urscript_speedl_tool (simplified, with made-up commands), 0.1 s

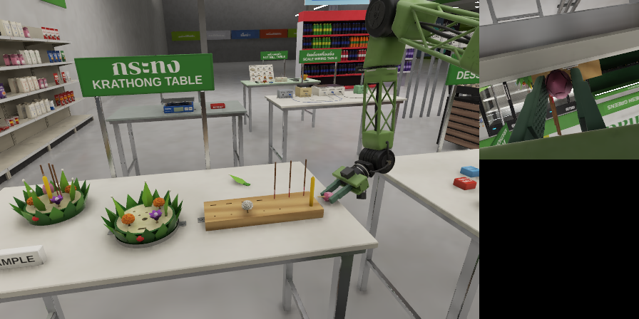R 274 477 833, -82 40 -40, 44 0 -90, 30. Base. Camera 490, -1 36 93, 100 3 0

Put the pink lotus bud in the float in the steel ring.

speedl(in_tool([-0.092, -0.002, -0.041, 0.01, 0.01, -0.04]), a=5)
rq_move(184)
set_base([0.000, 0.000, 0.00])
